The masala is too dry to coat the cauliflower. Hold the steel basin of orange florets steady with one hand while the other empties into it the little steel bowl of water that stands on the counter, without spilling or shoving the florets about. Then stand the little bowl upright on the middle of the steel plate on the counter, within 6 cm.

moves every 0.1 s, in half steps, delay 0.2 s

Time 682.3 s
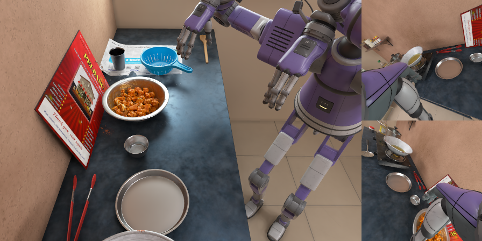C546 R512621447500600500429500430096t515488623i521606624m504606625r487607622e544621519 L560610380500600500571500570096t515512623i521394624m504394625r487393622e621568336

hold
R500504500e499506498 L500504500
R499514498e490522492 L499514498e486528492
R499528498502500499500e484540486 L499528498502500499500e478548487
R497538499e483552484 L497540499e477558489
R500544500e487558487 L496548498e478562490
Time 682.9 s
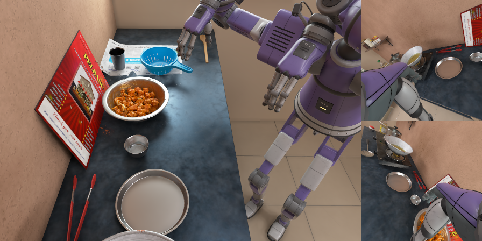C546 R511626447501600501429501430096t515488623i521606624m504606625r487607622e542626518 L560615380500600501571499570096t515512623i521394624m504394625r487393622e619573334

R501552502e492564491 L495564496502500496500e480566486
R500554500e495562491 L493570493504500495500e483566484
R499546498e492554491 L493562493504500495500e487558487
R500540500e492550491 L494552494504500495500e489552490
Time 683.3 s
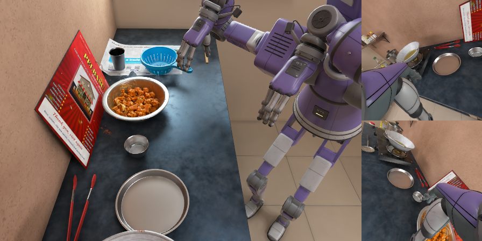C546 R511637447500600501429501430096t515488623i521606624m504606625r487607622e540639516 L559628379503600503571496570096t515512623i521394624m504394625r487393622e615587331

R501536502e493546493 L495546496e492546491
R501538502e494544494 L495546496503500498500e492546491
R500536500e494542494 L495544496503500498500e493544493
R499536498e493544493 L495544496502500496500e493546493
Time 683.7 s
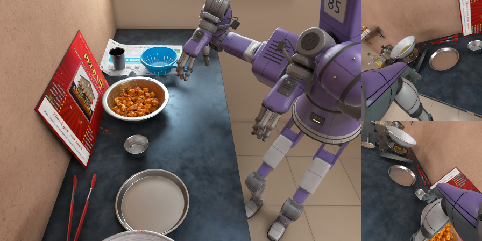C546 R511644447500600501429501430096t515488623i521606624m504606625r487607622e539650514 L558638378505600505571493570096t515512623i521394624m504394625r487393622e612598329

R500542500e493548493 L495550496502500496500e490550492
R500544500e495552491 L494552494502500496500e492552491
R500542500e492552491 L494552494502500496500e492552491
R500542500e492554491 L494552494505500497500e491552489
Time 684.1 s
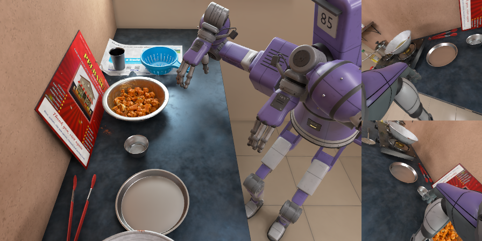C546 R511653447500600501429501430096t515488623i521606624m504606625r487607622e537661512 L557649377508599507571490570096t515512623i521394624m504394625r487393622e610609328

R500538500e492548491 L494546494e492548491
R500532500e489544490 L497540495502500499500e493542493
R503524501500500500500e485538488 L498532497501500497500e495536496
R501514502498500501500e488526488 L499518498e496522498
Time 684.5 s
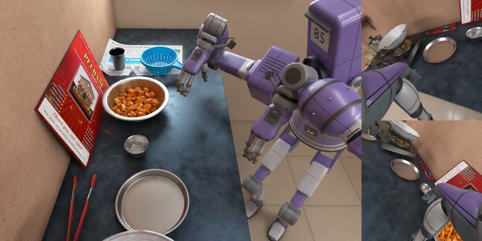C546 R511662447500600501429501430096t515488623i521606624m504606625r487607622e535671510 L556659376509599510570487570096t515512623i521394624m504394625r487393622e609620326

R500504500e494512494
R500500500
hold
L497502499
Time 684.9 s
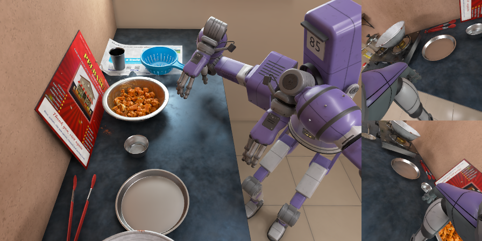C546 R512663447500600500429500430096t515488623i521606624m504606625r487607622e534675509 L556661376510599510570486570096t515512623i521394624m504394625r487393622e608622325

hold
R495502496 L500500500
R484504489499502498500
R462508476495506496500
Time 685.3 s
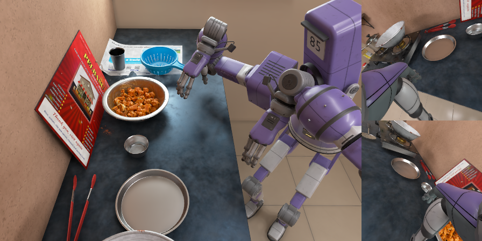C546 R511663447500600500429500430096t515488623i521606624m504606625r487607622e534675509 L556661376510599510570486570096t515512623i521394624m504394625r487393622e608622326

R438514460491510494500
R425516450489512493500
R419518449489512493500
R420518450487514494500
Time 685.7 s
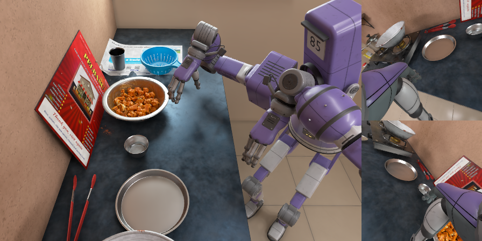C546 R499666439505600494425500434096t515488623i521606624m504606625r487607622e532671508 L556661376510599510570486570096t515512623i521394624m504394625r487393622e608622326

R419520449487514494500
R421522448489512493500
R421524448489512493500
R422526449487514494500
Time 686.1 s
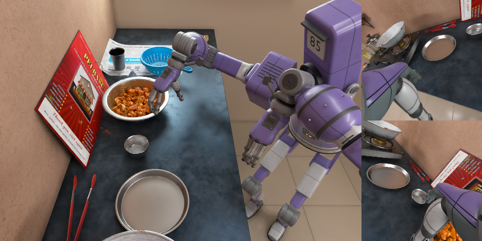C546 R482670427510598486419500442096t515488623i521606624m504606625r487607622e527663504 L556661376510599510570486570096t515512623i521394624m504394625r487393622e608622326

R420528450487514494500
R420528450487512494500
R422528449487512494500
R433524456490512495500
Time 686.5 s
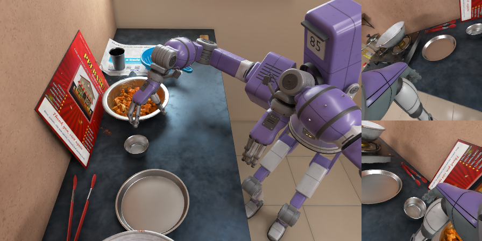C546 R465676416514596476414500449096t515488623i521606624m504606625r487607622e521653498 L556661376510599510570486570096t515512623i521394624m504394625r487393622e608622326

R455516469492510498500
R476508484
R490502495497502499500
hold
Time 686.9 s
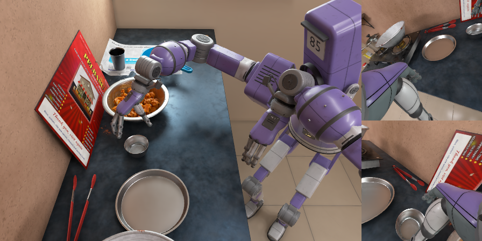C546 R455680409515594470411500455096t515488623i521606624m504606625r487607622e517647491 L556661376510599510570486570096t515512623i521394624m504394625r487393622e608622326

hold
R501510497
R501520495
R504536491
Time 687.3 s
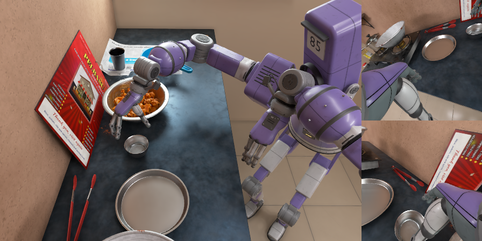C546 R455680409516594470411500455096t515488623i521606624m504606625r487607622e517647491 L556661376510599510570486570096t515512623i521394624m504394625r487393622e608622326

R504550488498500501500e498522504
R505552490e499520503
R505548490
R505542490
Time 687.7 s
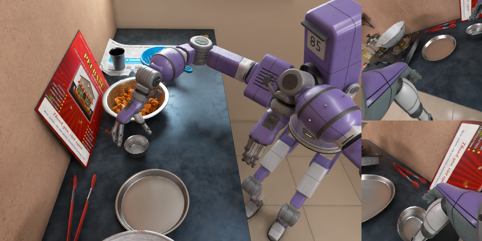C546 R456690406516594469411500455096t515488623i521606624m504606625r487607622e517650491 L556661376510599510570486570096t515512623i521394624m504394625r487393622e608622326

R505540490
R503530493
R501516497
R501508497
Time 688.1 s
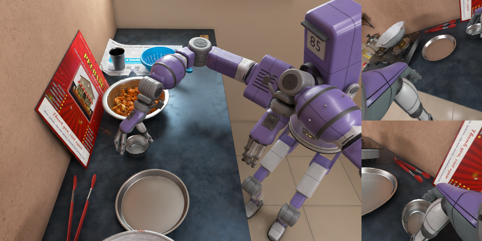C546 R457698404515594469411500455096t515487623i521606624m504606625r487607622e516651491 L556661376510599510570486570096t515512623i521394624m504394625r487393622e608622326

hold
hold
Rm500497500r500497500
Rm500492500r500492500
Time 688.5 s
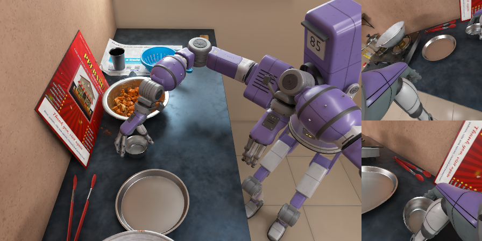C546 R457699404515594469411500455096t515487623i521606624m504606625r487607622e516651490 L556661376510599510570486570096t515512623i521394624m504394625r487393622e608622326

Rm500488500r500488500
Rm500488500r500488500
Rm500488500r500488500
Rt500502501i500499501m500501500r500501500
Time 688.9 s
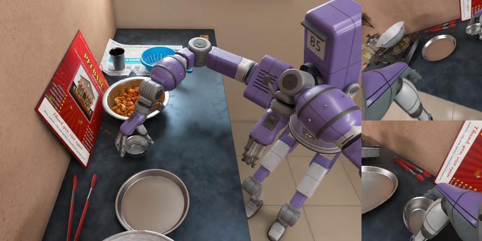C546 R457699404515594469411500455096t515487623i521606624m504595625r488595622e516651490 L556661376510599510570486570096t515512623i521394624m504394625r487393622e608622326

Rt500508502i500496501m500502500
Rt500514504i500493502m500501500
Rt500518504i500492502m500497500
hold
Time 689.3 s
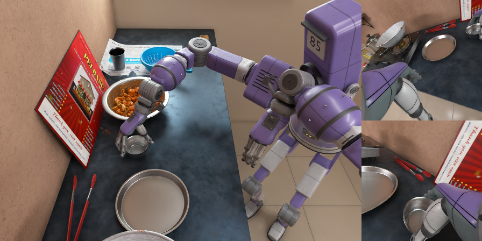C546 R457699404515594469411500455096t515487622i521605624m504594625r487595622e516651490 L556661376510599510570486570096t515512623i521394624m504394625r487393622e608622325

Rt500517504i499493502
Rm500499500
hold
Rt500511503i499494502
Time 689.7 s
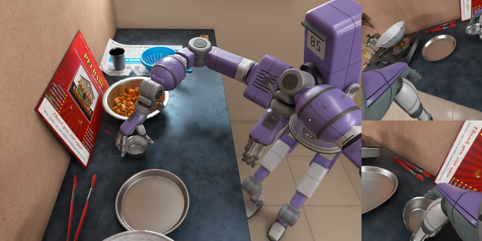C546 R457699404516594469411500455096t515489623i521606624m504593625r487596622e516651490 L556661376510599510570486570096t515512623i521394624m504394625r487393622e608622326

Rt500501501i500498501m500499500
Rt500496499i500501500m500501500
Rt500495498i500503499r500502500
Rt500497498m500503500r500503500
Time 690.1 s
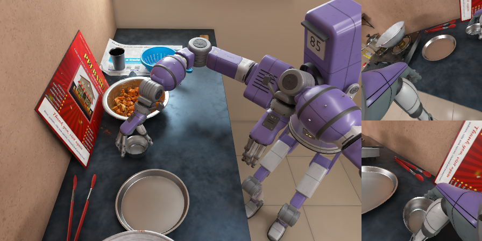C546 R457699404515594469411500455095t516489623i521605624m504593625r487596622e516651490 L556661376510599510570486570096t515512623i521394624m504394625r487393622e608622326

Rt500497498m500503500r500504500
Rt500498499m500507500r500506500
Rt500501501i500499500m500511500r500508500
Rm500509500
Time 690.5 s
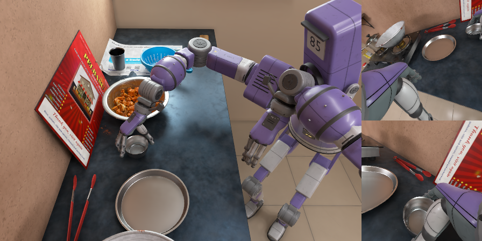C546 R457699404515594469411500455096t516486621i521607624m504597626r487600622e516651490 L556661376510599510570486570096t515512623i521394624m504394625r487393622e608622326

hold
hold
hold
hold
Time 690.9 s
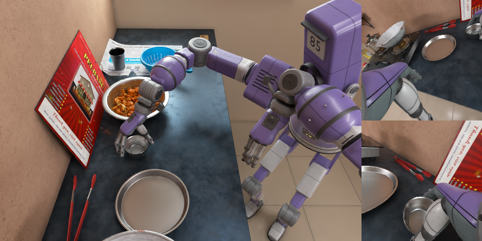C546 R457699404515594469411500455096t516487623i521606624m504606626r487606622e516651490 L556661376510599510570486570096t515512623i521394624m504394625r487393622e608622326

hold
R500498500
R499494503
R499488503
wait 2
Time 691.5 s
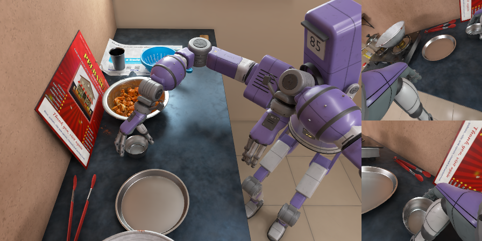C546 R457698404515594469411500455096t516487623i521606624m504606626r487606622e516651491 L556661376510599510570486570096t515512623i521394624m504394625r487393622e608622326

hold
Rt499511502i500489502m500495500r500495500
Rt499517502i500483502m500489500r500489500
Rt499516501i500484501m500489500r500489500
Rt500503500i500499500m500489500r500489500
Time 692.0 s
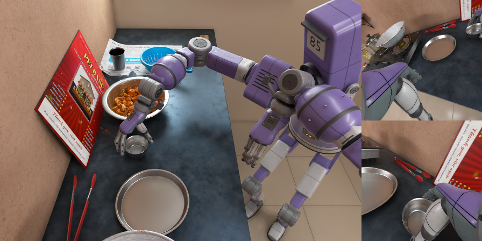C546 R457698404515594469411500455088t515496624i521597625m504601626r487601622e516651491 L556661376510599510570486570096t515512623i521394624m504394625r487393622e608622326

Rt500497500i500503500m500488500r500489500
Rt501505501i500495501m500501500r500494500
Rt500515501i500491501m500502500
Rt500523501i499488501m500502500
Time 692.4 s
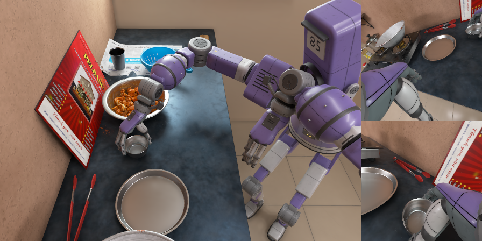C546 R457698404515594469411500455084t515495624i521596625m504592626r487588622e516651491 L556661376510599510570486570096t515512623i521394624m504394625r487393622e608622326

Rm500497500
Rt501517501i499488501m500495500
Rr500498500
Rm500496500
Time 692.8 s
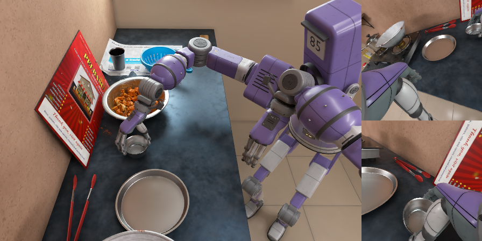C546 R457698404515594469411500455079t514501624i521595625m504595626r487589622e516651491 L556661376510599510570486570096t515512623i521394624m504394625r487393622e608622326

hold
R500496500 L493500504501502502500t500495501i500505501m500506500r500506500e502494503
R500488500 L483498510500506504500t500489501i500511501m500511500r500511500e500490507
R500474500 L464494522500512512500t500489501i500512501m500512500r500512500e489492513
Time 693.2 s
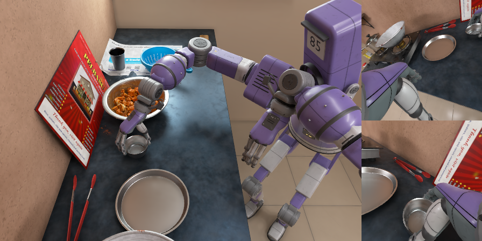C546 R457698404515594469411500455079t514500624i521595625m504594626r487588622e516651491 L555661376510599510571486569096t515511623i521396625m504395625r488394622e608622326

R500458500 L440492537498520520500t500487500i500512500m500512500r500512500
R500442500 L423492547498526524500t500488500i500511500m500512500r500512500
R500430500 L420492549498528524500t500488500i500511500m500512500r500512500
R499422510 L419492547500528526500t500487500i500511500m500512500r500512500
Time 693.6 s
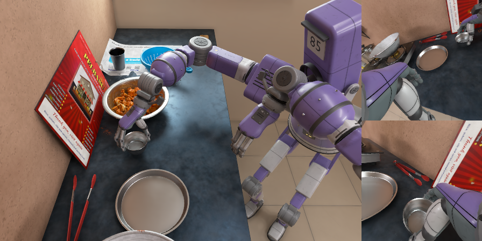C546 R457689404515594469411500455079t514500624i521595625m504594626r487588622e516649490 L543660383499600508581496559070t515496624i521411626m504410625r488410622e603621330

R494428529 L422492545500528526500t500488500i500512500m500512500r500512500
R490442548 L423492547500528526500t500497500i500502500m500501500r500505500
R486468569 L426494548500526526500t501487498i500507499m500504499r500505500
R484488585 L429498548498528527500t500499500i500503500m500503500r500502500e479510520
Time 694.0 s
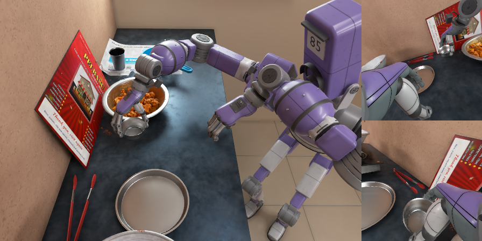C546 R455674410515594469411500455079t514500624i521595625m504594626r487588622e518647492 L525658394482598509591513540044t515482624i521424626m504424625r488424622e596625335

R483498590 L434502545498528527500i500502500m500501500e487494522
R483502590503500501500 L442504543500528526500t500491498i500507499m500504499e491496515
R483502590 L446506542501528528500t500501500i501500500m500501500e485516509
R483504590 L450512540500528526500t500501500i500499500
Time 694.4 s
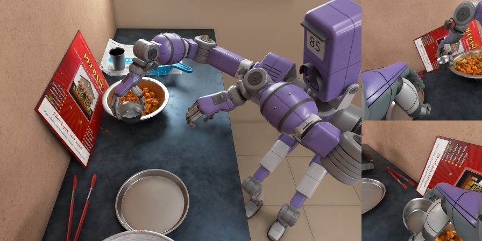C546 R452672430515594469411500455079t514500624i521595625m504594626r487588622e522653498 L509657404466593513593531520038t515479624i521427625m504425625r488426622e592625340

R483504590 L454516540500528526500m500500501
R483502590 L463520539500528526500
R484502589 L469524538501528525500
R484504589 L473526536501526525500
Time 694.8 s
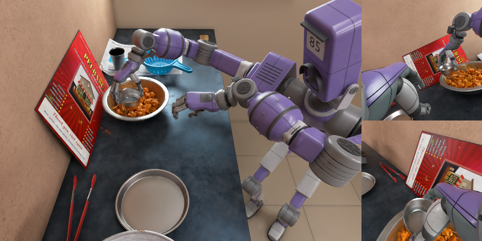C546 R448673450515594469411500455079t514500624i521595625m504594626r487588622e524659502 L499660413452585521587549500038t515479624i521427625m504426625r488426622e588633341

R481504591 L477530535500528526500
R484502585 L482534537498528524500e483580499
R488502568 L487536532498526524500e487584498
R489502551 L488536531500526526500e490588504
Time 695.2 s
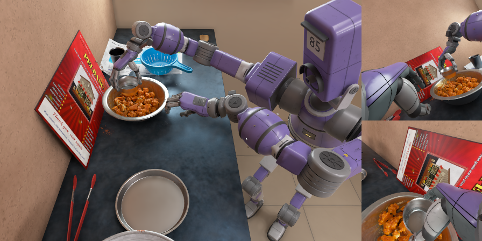C546 R444674470515594469411500455079t514500624i521595625m504594626r487588622e525659502 L493667421443576531575564482038t515479624i521426625m504427625r488426622e584647341

R492500533 L488538533500528526500e495614510
R496500516 L488536533498528524500e497622523
R499500505 L487536532498526524500e500600531
L489532528499522522500e501562528
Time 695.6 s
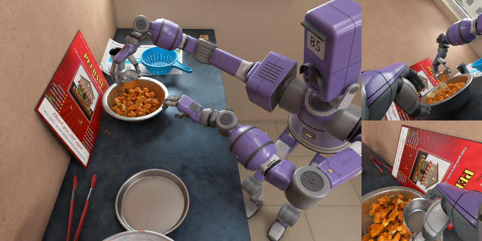C546 R442674478515594470411500455079t514500624i521595625m504594626r487588622e524656501 L490675430437564544554577466038t515479624i521426625m504427625r488426622e582670344

L493522519500516516500e500532519
L496512509501508509500e499516510
Le499506503
hold
